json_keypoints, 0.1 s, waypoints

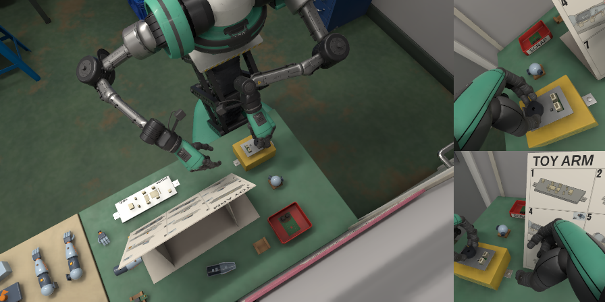R 404 -261 152, 1 65 -76, 100 -1 0, 26, tips 15 18 124, 15 76 125, 6 43 74, -10 40 66, -21 39 59. L 411 -94 105, 1 -1 -100, -100 -6 -1, 24, tips 15 -27 125, 23 -65 126, 6 -66 125, -10 -40 66, -21 -39 59. Base. Camera 789 -367 1070, -38 15 -91, 49 87 -6
{"right": {"points": [402.5, -339.8, 243.0, 380.3, -261.0, 152.2, 426.8, -261.5, 152.3], "thumb": [15.3, 18.0, 124.3], "index": [15.0, 75.8, 125.3], "middle": [6.5, 43.3, 74.4], "ring": [-9.6, 39.8, 66.2], "little": [-21.3, 39.2, 59.5]}, "left": {"points": [409.8, -92.9, 224.8, 388.8, -95.4, 104.6, 432.7, -92.6, 104.9], "thumb": [14.8, -26.6, 124.5], "index": [23.4, -65.0, 125.8], "middle": [6.4, -66.0, 125.2], "ring": [-9.8, -40.1, 66.1], "little": [-21.1, -38.7, 59.4]}, "base": [0.0, 0.0, 0.000]}

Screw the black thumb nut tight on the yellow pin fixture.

{"right": {"points": [402.6, -338.1, 243.7, 380.6, -260.3, 152.2, 426.3, -260.7, 152.3], "thumb": [15.4, 18.1, 124.4], "index": [15.0, 75.4, 125.3], "middle": [6.5, 43.3, 74.5], "ring": [-9.6, 39.8, 66.3], "little": [-20.8, 39.4, 59.5]}, "left": {"points": [409.2, -94.0, 223.9, 391.7, -100.7, 103.6, 429.8, -85.7, 104.2], "thumb": [14.9, -25.6, 124.5], "index": [23.4, -59.1, 125.8], "middle": [6.4, -61.1, 125.2], "ring": [-9.8, -40.1, 65.9], "little": [-20.7, -39.6, 58.7]}, "base": [0.1, -0.1, 0.000]}
